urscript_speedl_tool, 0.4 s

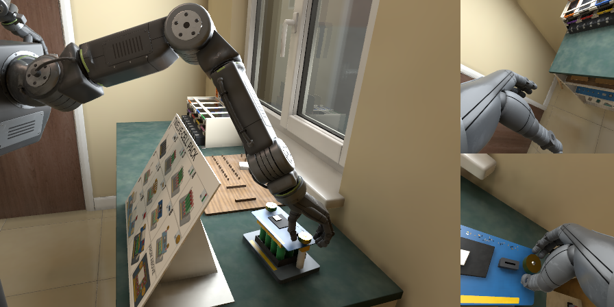R 184 407 558, 0 100 0, 100 0 5, 36, tips 13 15 104, 17 64 106, 3 64 105, -10 64 102, -23 66 92. L -675 152 1160, 0 100 0, -28 0 -96, 81, tips 13 10 103, 18 -89 104, 3 -90 105, -11 -90 102, -24 -88 86. Base. Camera 500, 2 38 93, 100 -6 0

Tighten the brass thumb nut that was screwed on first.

speedl(in_tool([0.024, -0.010, -0.052, -0.02, 0.00, -0.23]), a=5) # right
rq_move(141) # right
set_thumb([0.000, 0.000, 0.000]) # right
set_index([0.000, 0.000, 0.000]) # right
set_middle([0.000, 0.000, 0.000]) # right
set_ring([0.000, 0.000, 0.000]) # right
set_little([0.000, 0.000, 0.000]) # right
speedl(in_tool([0.001, -0.001, 0.000, 0.00, 0.00, 0.00]), a=5) # left
rq_move(0) # left
set_thumb([0.000, 0.000, 0.000]) # left
set_index([0.000, 0.000, 0.000]) # left
set_middle([0.000, 0.000, 0.000]) # left
set_ring([0.000, 0.000, 0.000]) # left
set_little([0.000, 0.000, 0.000]) # left
set_base([0.000, 0.000, 0.000])
